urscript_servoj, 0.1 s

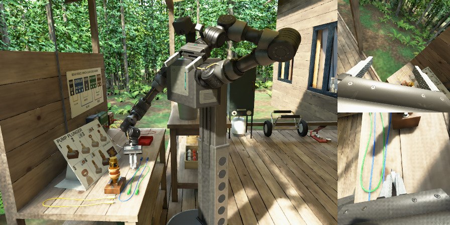R joints 32 26 -64 96 -47 -35 -130, 438 -39 836, 20 51 -84, 93 -37 0, 12. L joints 38 111 14 144 -75 1 -16, 390 471 1438, 86 11 -50, 21 -97 15, 110. Torso joints 886. Base. Camera 818 1271 1471, -42 -88 -23, -90 44 -3
servoj([0.5551, 0.4488, -1.1252, 1.6698, -0.8122, -0.6130, -2.2734]) # right
rq_move(228) # right
servoj([0.6711, 1.9338, 0.2387, 2.5126, -1.3021, 0.0185, -0.2737]) # left
rq_move(0) # left
set_torso([0.886])
set_base([0.000, 0.000, 0.0000])

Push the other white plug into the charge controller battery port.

servoj([0.5667, 0.4532, -1.1198, 1.6966, -0.8416, -0.6220, -2.2383]) # right
rq_move(255) # right
set_base([0.000, 0.000, 0.0002])
